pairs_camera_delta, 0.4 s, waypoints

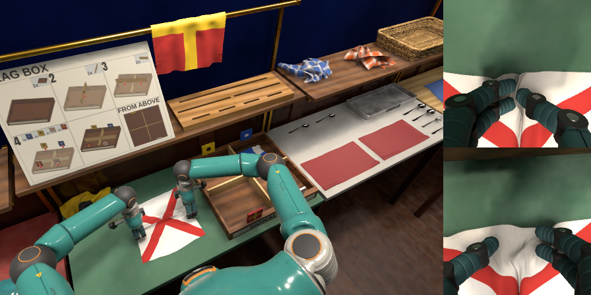R -137 246 1139, -2 71 70, 47 63 -62, 40, tips 0 -29 146, 12 28 147, -12 28 147. L -315 321 1074, -2 69 73, -47 -65 60, 0, tips 0 7 146, 12 -8 147, -12 -8 147. Base. Camera 1795, 2 -70 -71

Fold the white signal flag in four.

R: position x=-3 y=+4 z=+8 grip=-1 thumb thumb_x=+0 thumb_y=+0 thumb_z=+0 index index_x=+0 index_y=+0 index_z=+1 middle middle_x=+0 middle_y=+0 middle_z=+0 | L: position x=-1 y=+2 z=+2 rotation rx=-0.1 ry=+0.0 rz=+0.1 grip=+1 thumb thumb_x=+0 thumb_y=-30 thumb_z=-20 index index_x=+0 index_y=+23 index_z=-12 middle middle_x=+0 middle_y=+24 middle_z=-13 | base forward=+0 left=+0 turn_left=+0.0
